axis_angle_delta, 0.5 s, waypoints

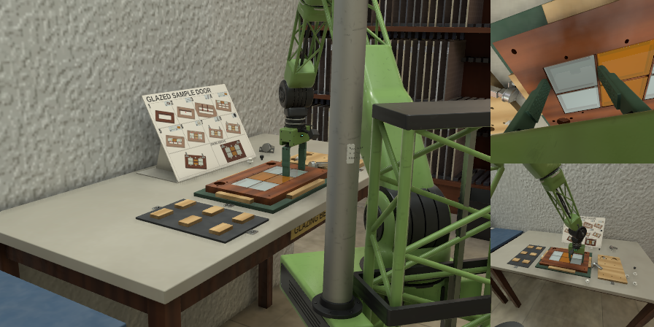R 744 3 29, 0 0 -100, -66 75 0, 87. Base. Camera -910 575 497, 94 -23 -25, -24 -97 0

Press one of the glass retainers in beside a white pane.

position: 2.9 -3.4 2.1; rotation: 0.00 0.00 -1.00 2.9; gripper: 4.6
base: 0.0 0.0 0.0
